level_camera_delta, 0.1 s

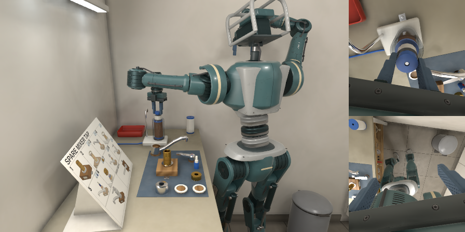R 411 37 1348, 0 100 0, 95 0 32, 110. L -107 369 1258, 0 100 0, 88 0 -47, 37. Base. Camera 570, -1 30 95, 100 2 0

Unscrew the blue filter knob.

R500500500 L500500500499522499510 B500500500
